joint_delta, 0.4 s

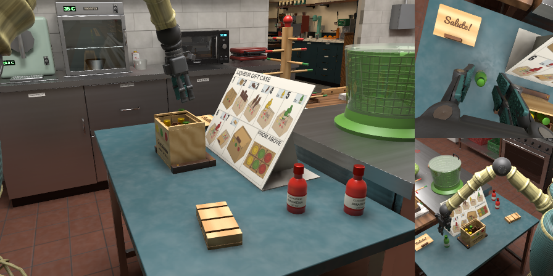R joints 134 -3 17 91 -30 -39 67, 840 -68 167, 18 -10 -98, -52 -85 -1, 49. Torso joints 644. Base. Camera -127 -859 417, 77 55 -32, 57 -82 -2

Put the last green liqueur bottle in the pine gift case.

R477488488502499529507489 B500500500
